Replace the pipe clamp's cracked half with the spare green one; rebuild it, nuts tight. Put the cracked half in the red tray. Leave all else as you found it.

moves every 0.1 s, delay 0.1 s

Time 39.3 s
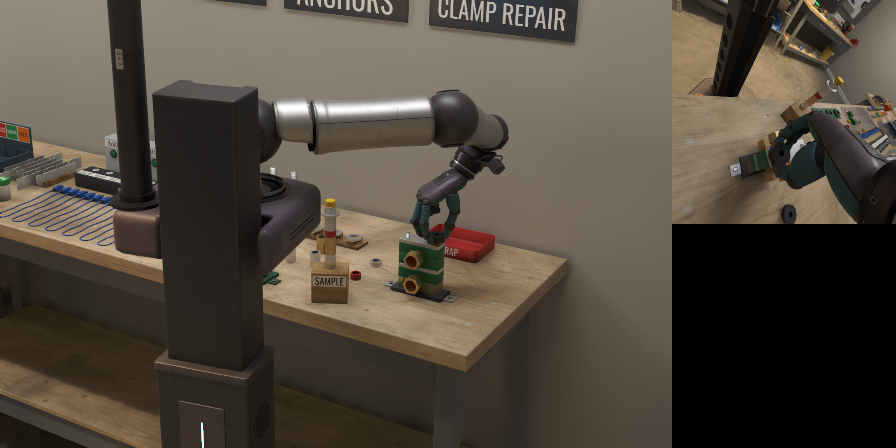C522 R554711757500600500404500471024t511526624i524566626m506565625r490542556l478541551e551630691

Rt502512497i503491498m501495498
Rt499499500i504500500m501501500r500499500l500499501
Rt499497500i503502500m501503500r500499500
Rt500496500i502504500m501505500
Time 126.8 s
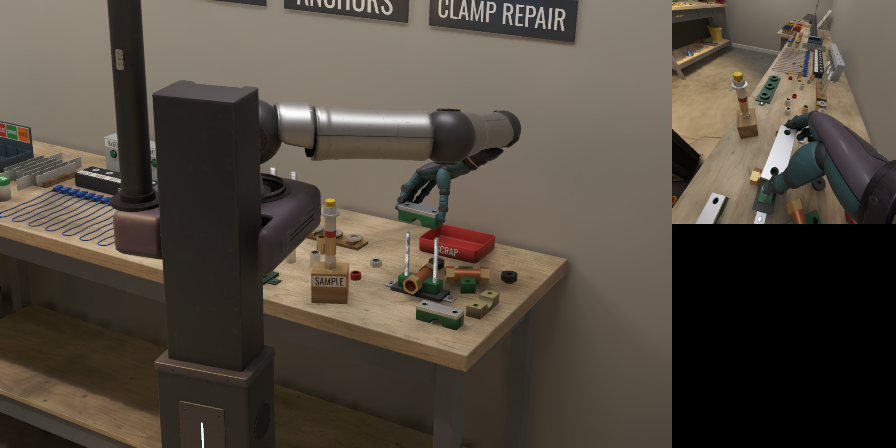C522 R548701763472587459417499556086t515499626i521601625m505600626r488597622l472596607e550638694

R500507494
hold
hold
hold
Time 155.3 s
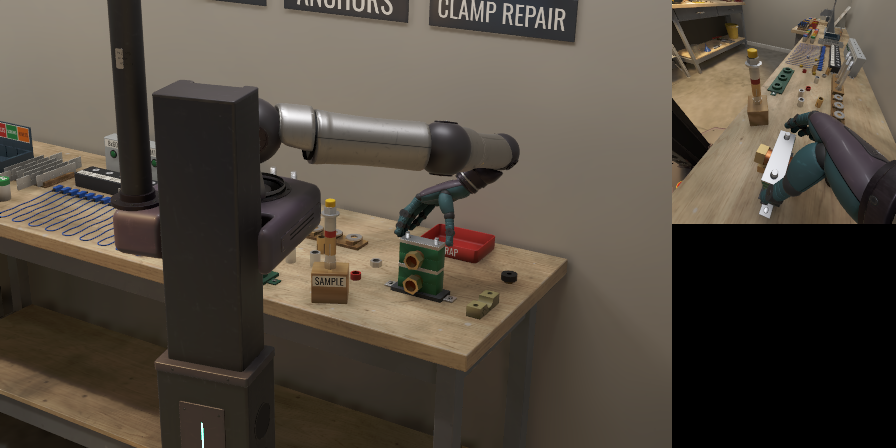C522 R548712761474587457415501552096t515488623i521606624m504607625r487607622l473601604e549644695

hold
hold
hold
hold
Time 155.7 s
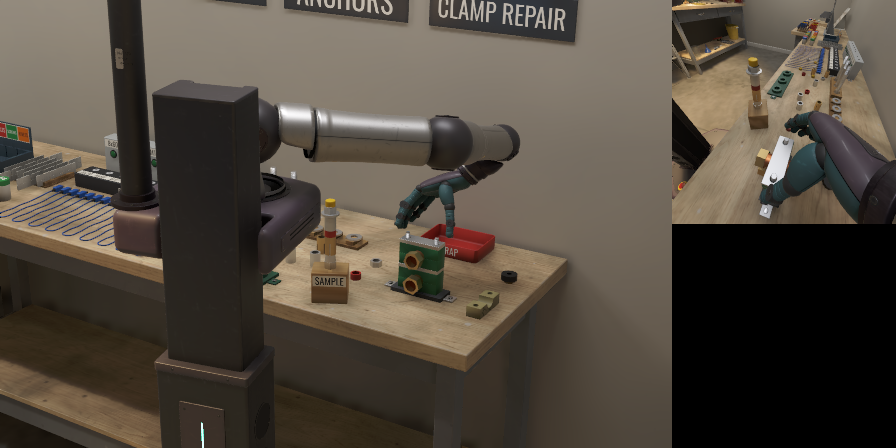C522 R548708761474587457415501552096t515488623i521606624m504607625r487607622l473601604e550642695

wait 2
Ri501500500
Rm501500500r500492501l499501500
Ri502500500m502500500r501459495l501479506
Ri502500500r502436468l505448495
Rm502500500r503449448l507440467
Rr502477456l505463454
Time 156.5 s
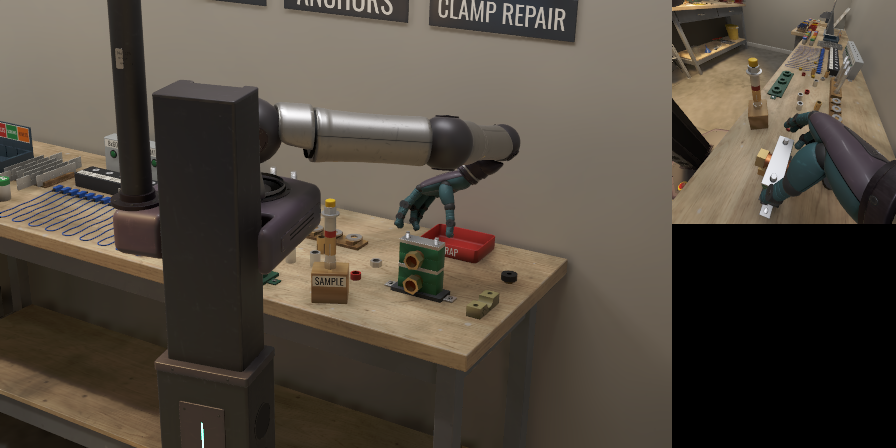C522 R548708761474587457415501552096t515488623i523606624m505607625r488562614l474575609e550642695

Rr501497479
Rl500501485
Rr500500498l500502495
Rr500500498l500501497
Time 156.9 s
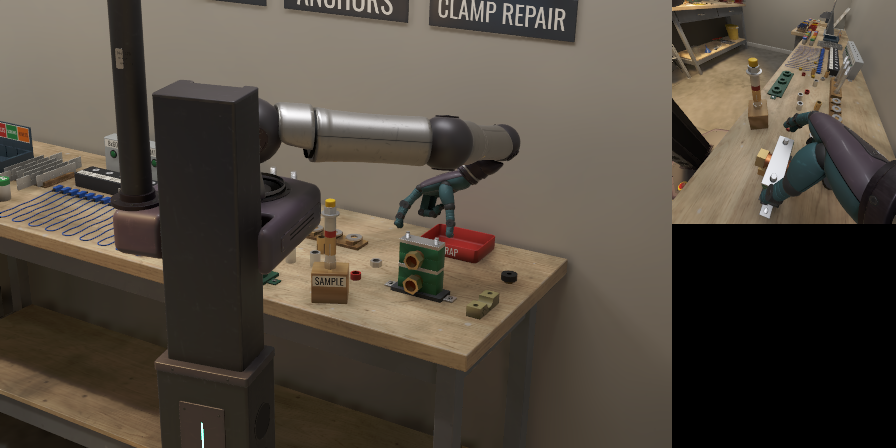C522 R548708761474587457415501552096t515488623i523606624m507607625r490539570l479538562e550642695

Rr500500498
Rr500500498l500500499
Rt500511502i500492502m500493500r500501498
R503495500501502500500t500519502i500483502m500487500
R509493502502504499500m500487500
R522497505504510497500t500512500i501489500m500487500e501503497
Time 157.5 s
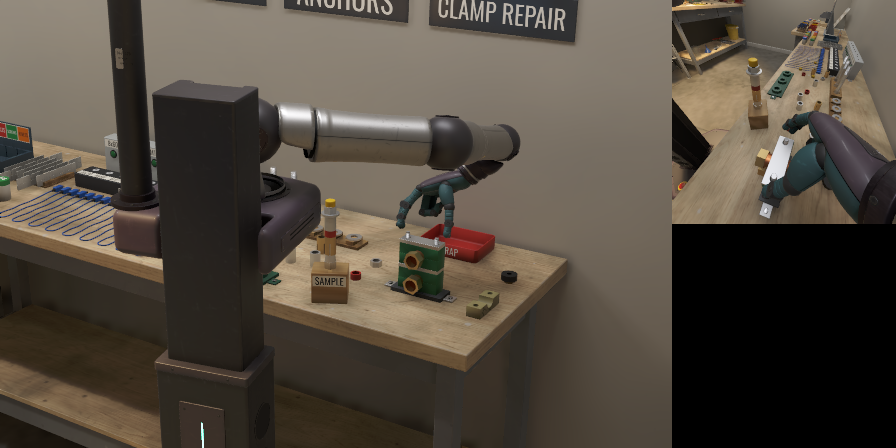C522 R548708761474587457415500552085t515498624i523597626m507600625r490540566l479539560e550642695

R533507508506516495500t500512500i501490500m500488501
R544518510509526492500t500506500i500489500m500488500
R551526511511534489500t500505500i500496500m500494500
R554531511512541485500t500503500i500496500m500495500
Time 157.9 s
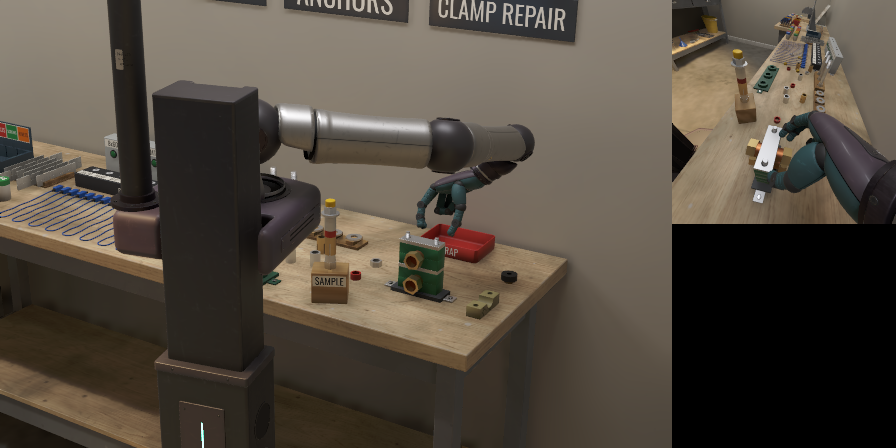C522 R557709764472590466424501565054t515513625i524581626m507583626r490540566l479539560e550643693

R555534511512545481500t500504500i500497500m500498500e502513452
R555535512511546479500t501519497i499489498m500490498r500500498l500500498
R554535514509546478500t500507499i499496499m500496499r500500499l500500499
R552534514506541480500t499496500i500503500m500501500r500500501l501500500
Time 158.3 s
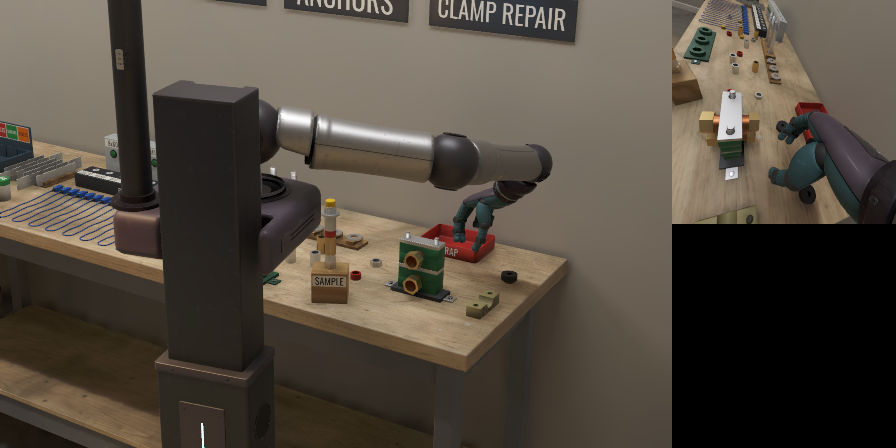C522 R575720768479597489460502592040t516521624i524575625m506577625r490540566l479539559e551647681

R548532514504535483500m500504501r500500501l500500501
R541527512503525487500l500500501
R532521510502517491500
R520513506501510494500
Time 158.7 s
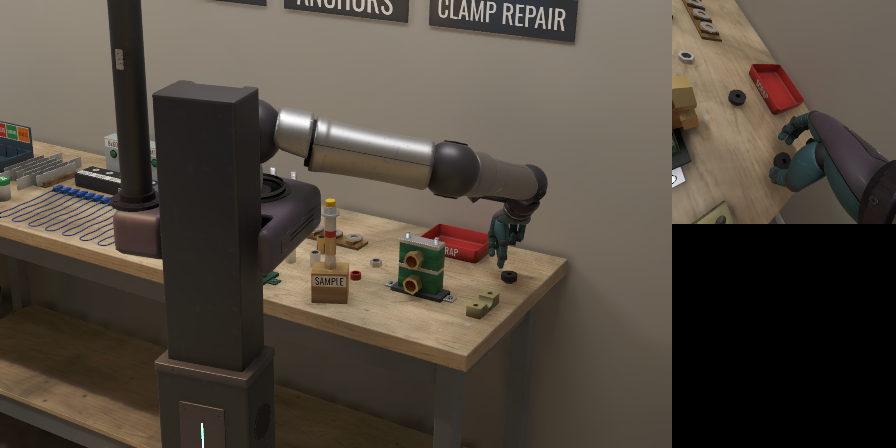C522 R593732774496600500502501600045t515517624i523577625m507577625r490540566l478539560e550649679

hold
hold
hold
hold
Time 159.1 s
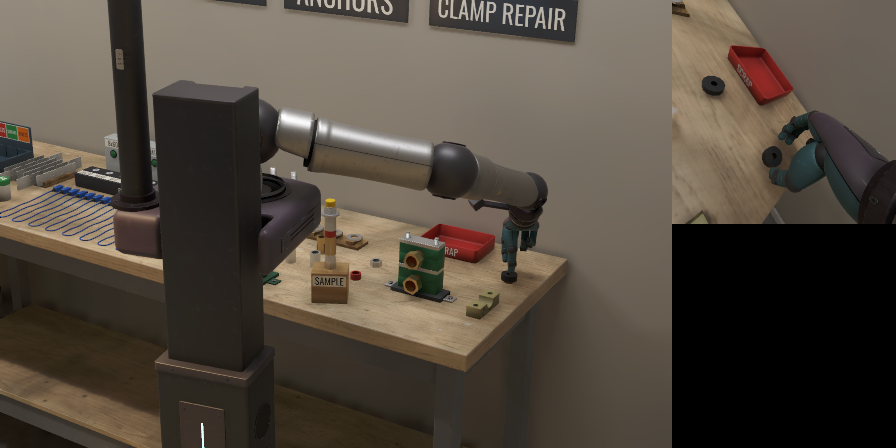C522 R597734775500600500509500600045t515517624i523577625m507577625r490540566l478539560e550650680

hold
hold
R499499500
R499498501
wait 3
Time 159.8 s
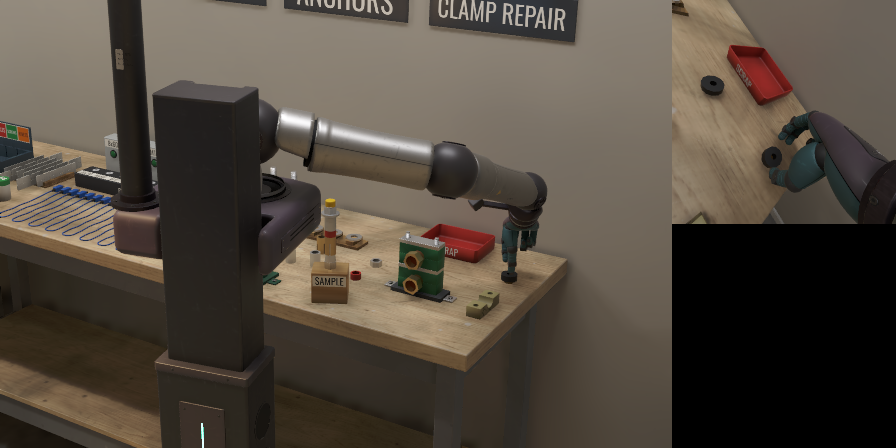C522 R597734775500600500509500600045t515517624i523577625m507577625r490540566l478539560e550649680

hold
R498506499
R498514498e497513502
R498519498e496517504
R499518498
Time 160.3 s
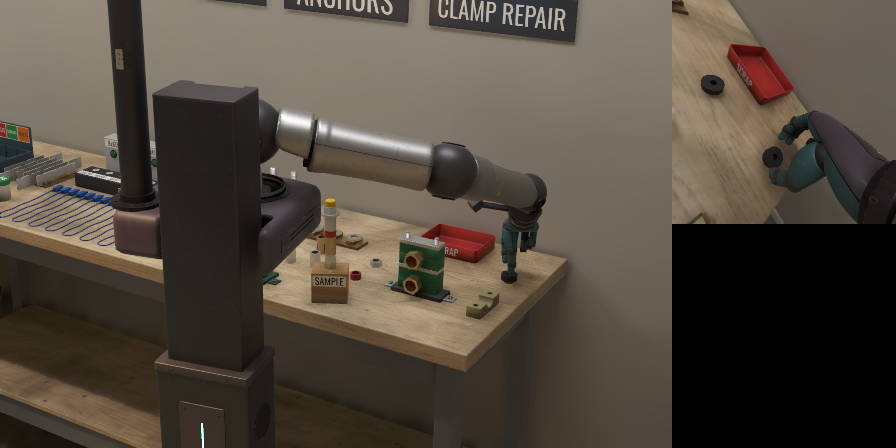C522 R596737775500600500509500600045t515517624i523577625m507577625r490540566l478539560e550652681

R498513499
hold
hold
hold
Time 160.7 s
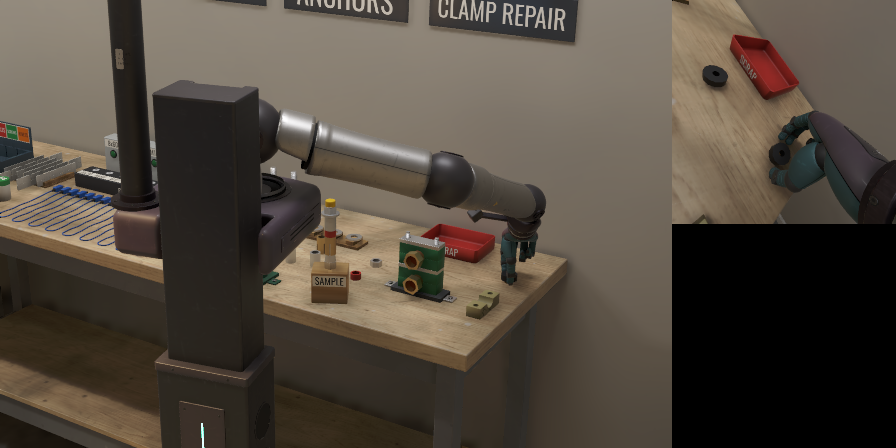C522 R596741775500600500509500600045t515517624i523577625m507577625r490540566l478539560e549655682

hold
Rt500506500i500494500m500494500
Ri500490500m500490500
Ri500495500m500495500
Rt500504500i500495500m500495500
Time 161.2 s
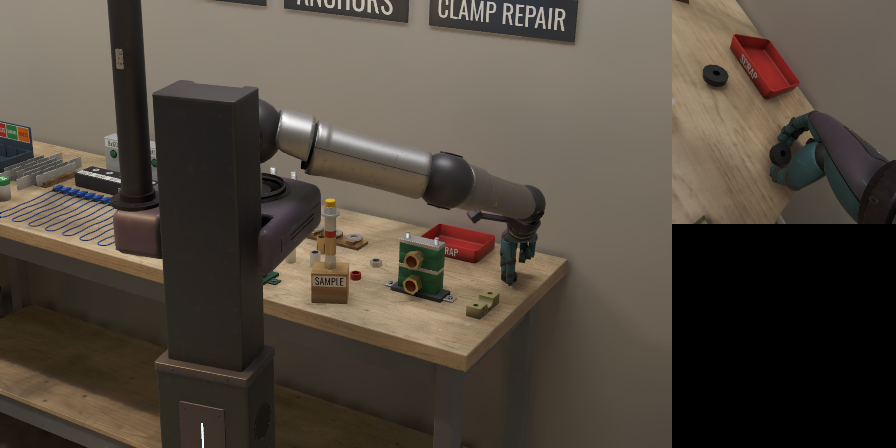C522 R596741775500600500509500600036t515521624i524572625m507572625r490540566l478539560e549655682

hold
Rt501500500
Rt501514497i499494499m500494498r500500499l501500499
Rt503528491i498488496m499488495r500500497l501500497
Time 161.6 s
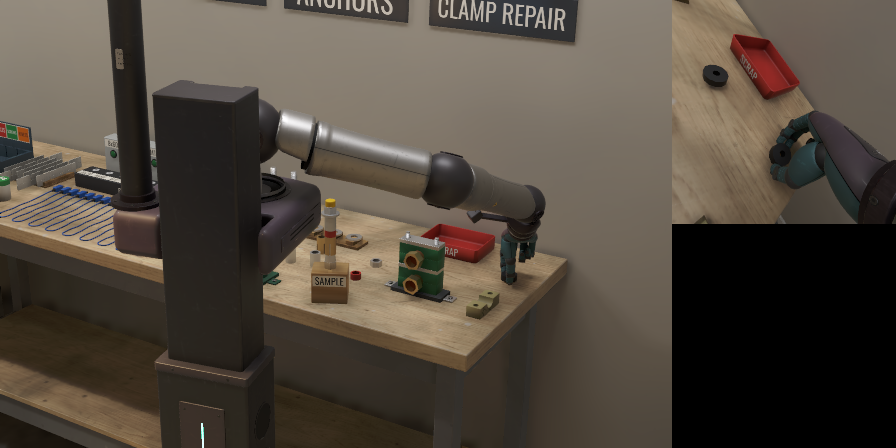C522 R596741775500600500509500600029t515523624i524567625m507568625r490540566l479539560e549655682

R499497499t503534487i498484495m499485493
R499487499500499500500t503529489i499485495m499486494r500500497l501500497
R499474499500497500500t502527491m500486495r500500497l501500497
R495463498500488500500t502524493i498486496m500488496r500500497
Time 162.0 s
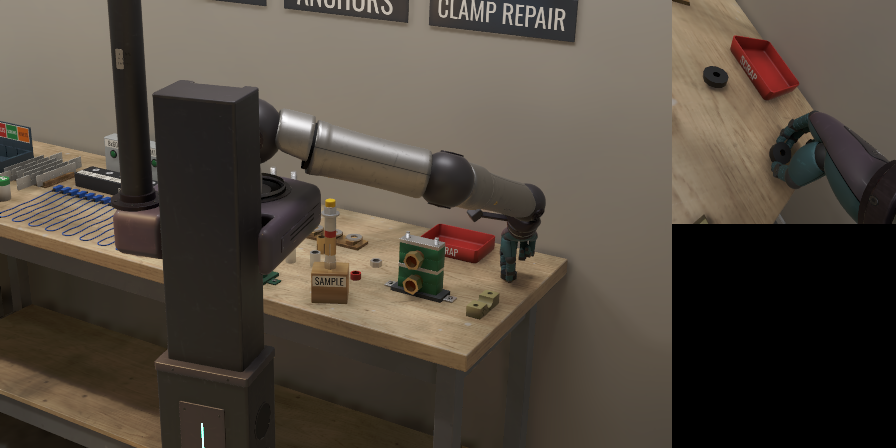C522 R596738775500600500508500600026t515526624i524567625m506567625r490540562l479539556e549653681

R490456495500477500500t501519495i498489497m500490497r500500497l500500498
R481455491500460500500t501515497i498492498m500493498r500500497l500500498
R474455488500447500500t501511497i499494498m500494498l500501498e501492513
R469458487500437500500t500509498i499495499m500496499r500501498e499492526
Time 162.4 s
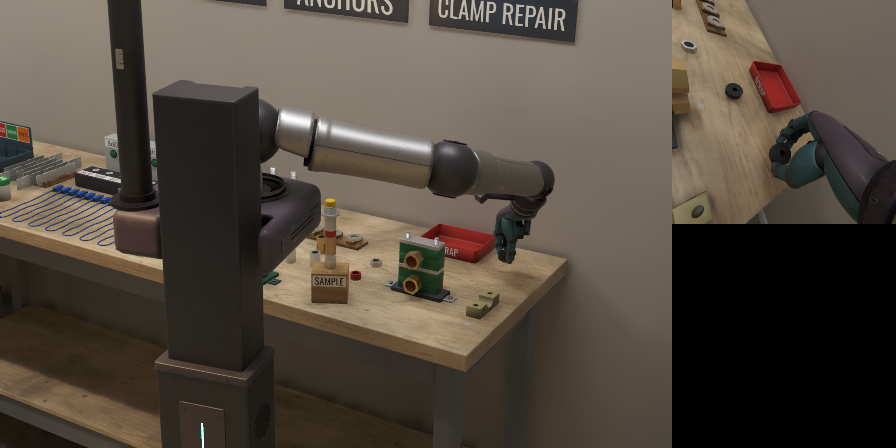C522 R592725773501600500473501596027t515525624i524567625m506567625r491540559l479539553e551648681

R467462486500432500500t500507498i499496499m500497499l500501499e498491539
R466466486500430501500t500510498i499495499m500496499l500501499
R465470485500429501500t501513497i499493498m500494498r499501499
R465472485500429501500t501517496i499491498m500492497l500501499
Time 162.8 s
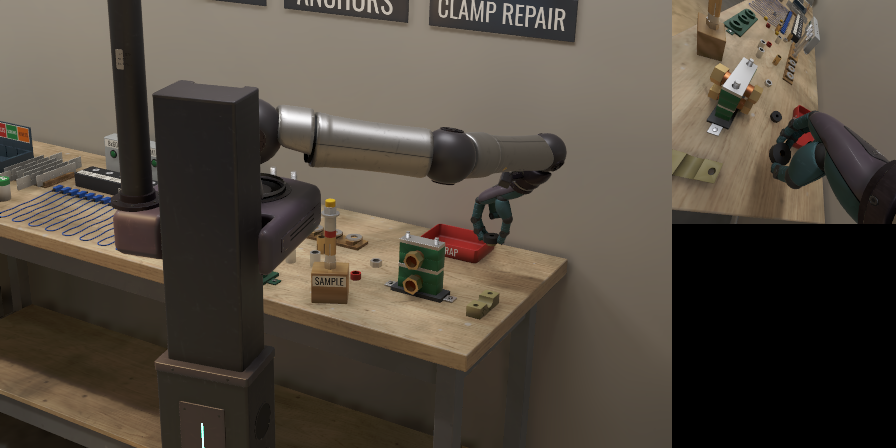C522 R583715769501600500421501561028t515525624i524568625m506568625r491541557l479541552e550646689

R465473484499429501500t501518496r499501499
R464473484499429501500i499490498m500491497r500501499e494481531
R462474484499429501500t501517496r500502499e496478519
R460476482499430501500t501514496i499492498m500493498e499468509
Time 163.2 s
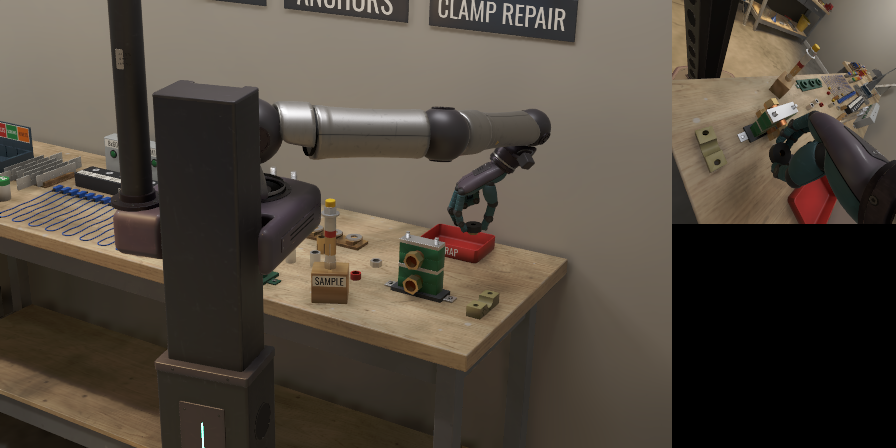C522 R571706764501600501402501479027t514525624i524567625m506567625r490542556l478541551e548638702

R458479481498433500500t501511497i499494498m500495498e499456504
R459486481498443500500t501508498i499495499m500496499e499457499
R463495482498455501500t501507499i499496499
R472507486498467501500t502511498i499495499m500495499
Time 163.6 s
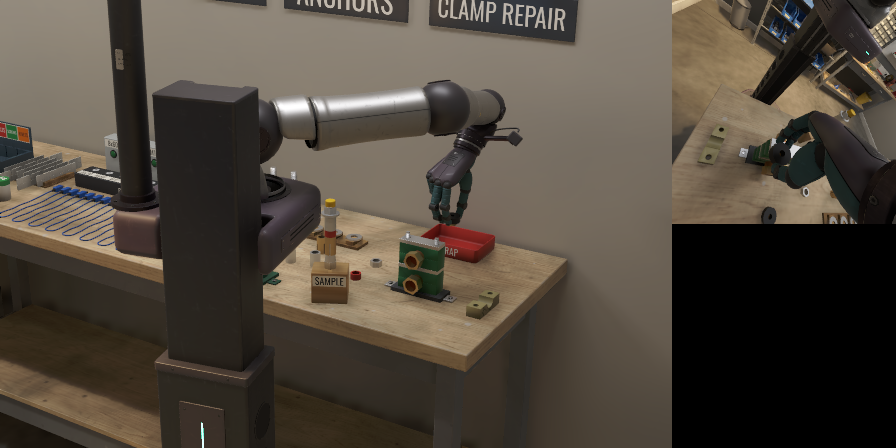C522 R559701759501600501435501424028t514524624i524567625m507567625r490543556l478541551e548625701

R481514490499477501500t502513497i499494498m500494498
R490513494499486500500m500495498
R495508497500493500500t501511498i499494499
Rt501512497
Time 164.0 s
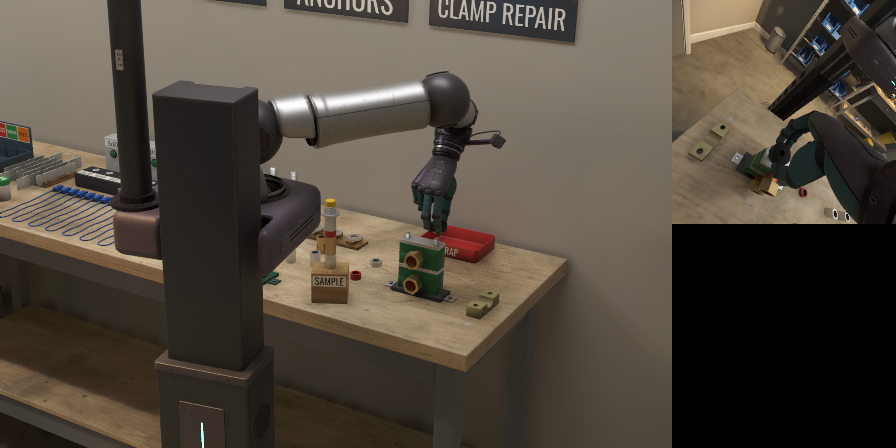C522 R555705756500600500452500412027t515525624i524567625m507567625r490543556l478541551e548624702

Rt501514497i498492498m500494498
Rt501513497i499493498
Rt501512497m500495498
Rt501511498i499494499
